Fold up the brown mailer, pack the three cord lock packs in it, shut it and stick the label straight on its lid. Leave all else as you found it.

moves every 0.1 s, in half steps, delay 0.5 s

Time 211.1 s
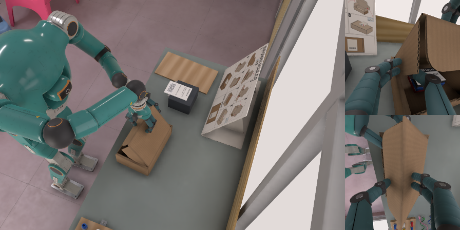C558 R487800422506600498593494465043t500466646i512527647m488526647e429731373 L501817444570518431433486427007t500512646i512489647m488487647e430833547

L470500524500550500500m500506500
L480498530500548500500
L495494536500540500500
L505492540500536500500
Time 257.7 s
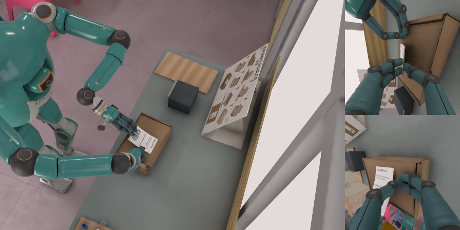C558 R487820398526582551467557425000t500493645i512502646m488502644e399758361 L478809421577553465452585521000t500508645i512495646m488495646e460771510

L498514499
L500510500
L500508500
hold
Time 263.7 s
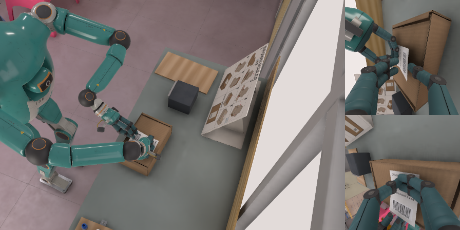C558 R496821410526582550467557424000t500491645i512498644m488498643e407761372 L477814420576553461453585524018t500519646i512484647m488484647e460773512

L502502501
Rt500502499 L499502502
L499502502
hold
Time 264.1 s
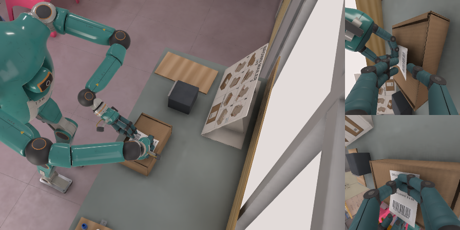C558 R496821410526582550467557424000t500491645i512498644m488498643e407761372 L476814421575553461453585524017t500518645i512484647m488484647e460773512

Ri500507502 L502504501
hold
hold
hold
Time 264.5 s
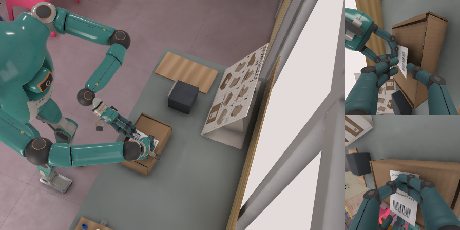C558 R496821410526582550467557424000t500490644i512498644m488498643e407761372 L475814421575553461453585524016t500517645i512484647m488484647e460773512

hold
hold
L507504499
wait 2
R499534502
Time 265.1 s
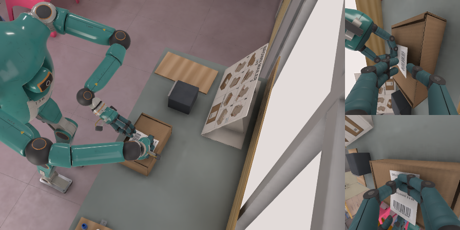C558 R496821410526582550467557424000t500490644i512498643m488498643e407761372 L475814422575553461453585524016t500517645i512484647m488484647e460773512

hold
hold
L500502500
L495500504
L489498512e501492505
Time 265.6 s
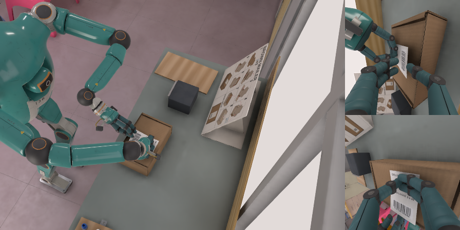C558 R496821410526582550467557424000t500490644i512498643m488498643e407761372 L476814422575553461453585524016t500517645i512484647m488484647e460774512

R501532503 L487494523e504490514
R499526502 L492486539499502502500e509488533
R499518502 L499482555501504503500e511484557
R498504503 L512476567500512500500e510472588
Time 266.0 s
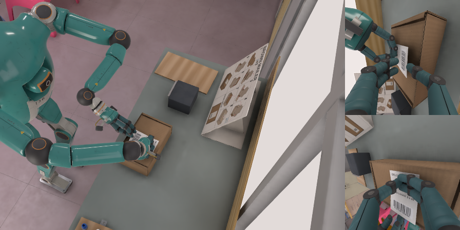C558 R496821410526582550467557424000t500490644i512498643m488498643e407761372 L475814422575553461453585524016t500517645i512484647m488484647e460774513

R498492503t500502500 L523474573500518500500e506462611
R494482503t500501500 L522482566500516500500e499466603
R487472506 L515486546500512500500
R466474515t500505498i500497499m500497499 L509492524
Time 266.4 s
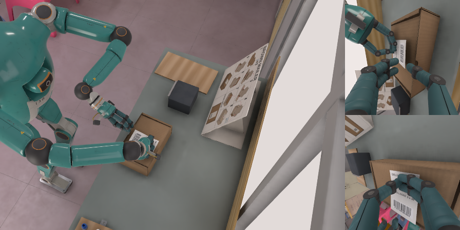C558 R496821410526582550467557424000t500490644i512499643m488499643e407761372 L472811430574553460453585525016t500517645i512484647m488484647e462771520

R446488527t500510495i500492497m500493497
R439496527t500511495i500491497
R445500524t500506497i500495498m500496498e468480468
R465512517t500499501i500501501m500501501e482490483
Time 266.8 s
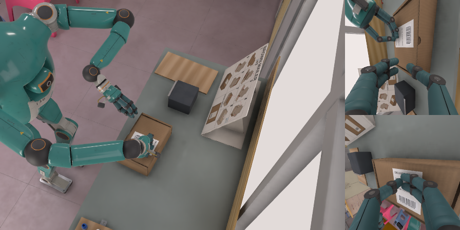C558 R494817411526582551467557425000t500492644i512505645m488505646e406758370 L476806444570552451457585530016t500517645i512484647m488484647e462764541

R483522509m500502501
R494526503t500499501
R497514501
R499510502
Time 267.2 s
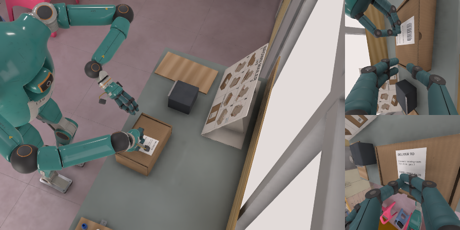C558 R482815417526582551467557425000t500496643i512502645m488503645e398753361 L477805444569553451457585530016t500517645i512484647m488484647e462763542

R500506500t500501500
Ri500499500
hold
hold
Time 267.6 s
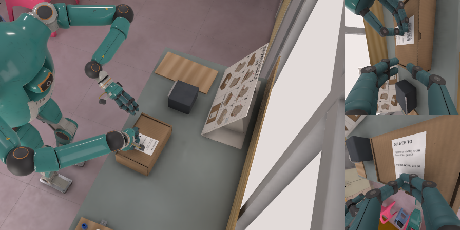C558 R480818418526582551467557425000t500494644i512504646m488505646e397754360 L477806444569553451457585530016t500517645i512484647m488484647e462763542

Rt500501500
Ri500498499 L497502501
Rt500502500
L497502501
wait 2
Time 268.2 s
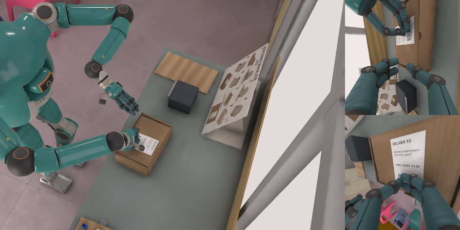C558 R480819418526582551467557425000t500494644i512504646m488505646e397754360 L477806444569553451457585530016t500517645i512484647m488484647e462763542

hold
R500504500
R500510500
R500514500
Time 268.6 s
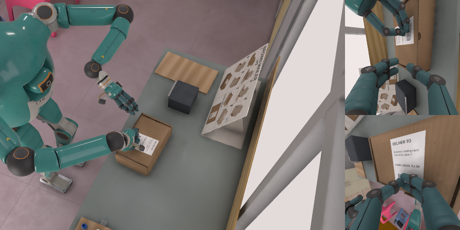C558 R480819418526582551467557425000t500495645i512504646m488505646e397754360 L476806445569553451457585530016t500517645i512484647m488484647e462763542

R500514500
R500514500
R500516500
R500516500
R499516502t500502499
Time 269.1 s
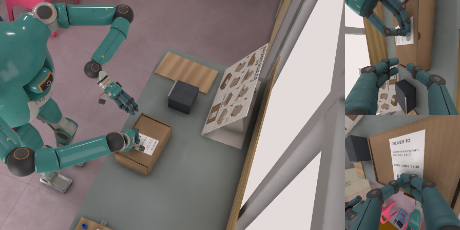C558 R480820418526582551467557425000t500495645i512504646m488505646e398755360 L476806445569553451457585530016t500517645i512484647m488484647e462764542

Rm500502501
hold
hold
R501508503
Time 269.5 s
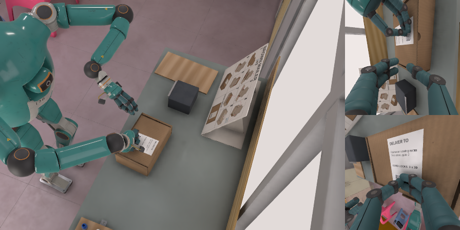C558 R480821418526582551467557425000t500494645i512502645m488502645e397756360 L476806445569553451457585530016t500517645i512484647m488484647e462764542

R501500503
R503490502
R507480499
R521478491
R538484482
R543496481
R540506482
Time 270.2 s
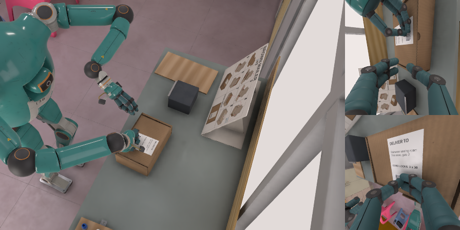C558 R480820418526582551467557425000t500494645i512503646m488504646e398756360 L476806445569553451457585530016t500517645i512484647m488484647e462764542

R525510489500502500500
R510510494 L500500500
hold
R500504500
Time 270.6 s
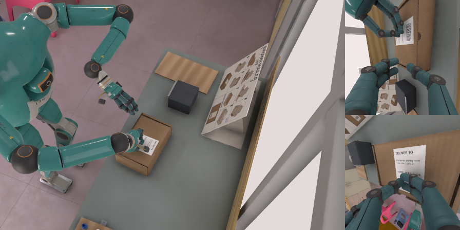C558 R487817415526582551467557425000t500495645i512503646m488505646e401756364 L476806445569553451457585530016t500517645i512484647m488484647e462763542

hold
hold
hold
R500506500
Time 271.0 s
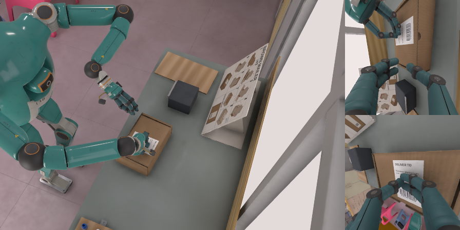C558 R491818413526582551466557425000t500495645i512503646m488505646e403758367 L476806445569553451457585530016t500517645i512484647m488484647e462763542

R500512500
R500514500
R500512500
R500514500
R500516500
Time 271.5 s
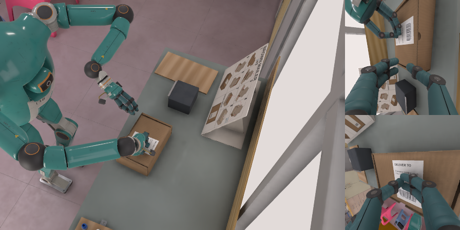C558 R491819413526582551466557425000t500495645i512503646m488505646e403759367 L476806445569553451457585530016t500517645i512484647m488484647e462763542

hold
hold
R502506501t500502499 L505496507t500504501i500496500m500496500
R500496500t500496500i500507502m500509502 L509490517t500513501i500487500m500488500
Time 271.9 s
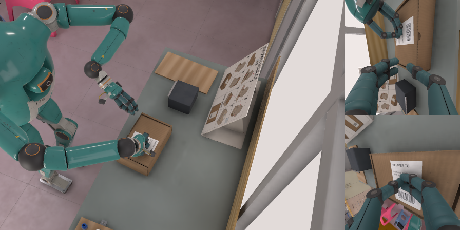C558 R490820413527582551466557425000t500494645i512502645m488503645e403760367 L476806445569553451457585530016t500517645i512484647m488484647e462763542

R495480493t500484501i500519502m500520502 L515482527t500517500i500484500m500484500
R486464480t500478501i500521501m500525502 L518478533
R474452465t500479500i500523500m500521500 L518476538
R462452449 L516478537
R458454441i500509500m500506500 L516478537
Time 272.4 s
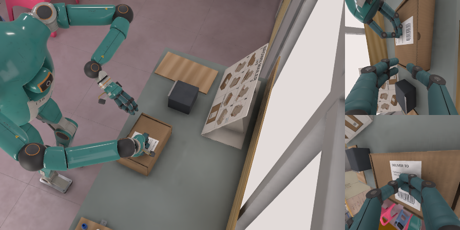C558 R490820413526582551466557425000t500494645i512502645m488503645e403760367 L477805446569553451457585530020t500519646i512482647m488482647e461763544

R458454440t500498500e453470462 L519478536
R458452440e455472465 L520478537
R459452442e453472469 L519478536
R467464453 L513484530
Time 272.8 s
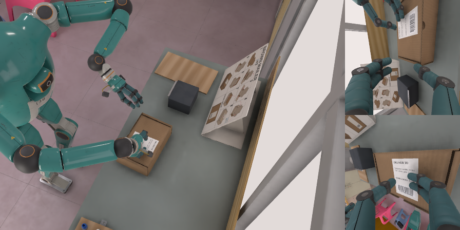C558 R487812408527582551466557425037t500472646i512525647m488527647e397755360 L480801453569553451457585530049t500534645i512468647m488468647e459758554

R478472467 L509486521
R488490484 L506496513
R496498495
R500500500
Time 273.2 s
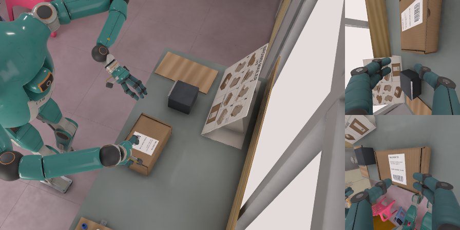C558 R477802394527582551466557425045t500468645i512530647m488530647e387749352 L484796461569553451457585530050t500534645i512468647m488467647e454753564

hold
hold
hold
hold
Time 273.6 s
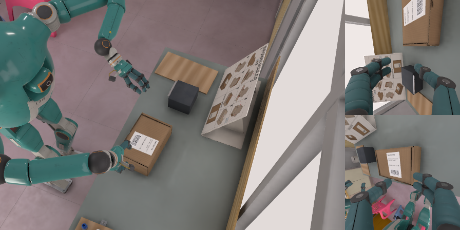C558 R473797388526582551466557425045t500468645i512530647m488530647e383747350 L486793465569553451457585530050t500534645i512468647m488467647e452751567

hold
hold
hold
hold
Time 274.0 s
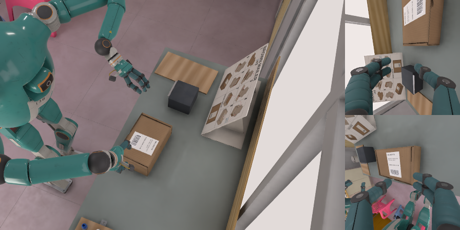C558 R473797388526582551466557425045t500468645i512530647m488530647e384747350 L486793465569553451457585530050t500534645i512468647m488467647e452751567

hold
hold
hold
hold
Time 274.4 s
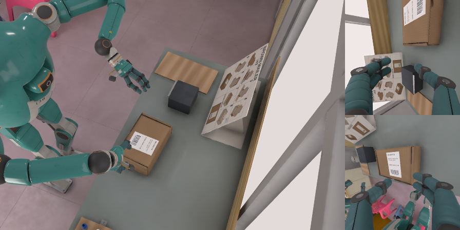C558 R473797388526582551466557425045t500468645i512530647m488530647e384747350 L486793465569553451457585530050t500534645i512468647m488467647e452751567

done
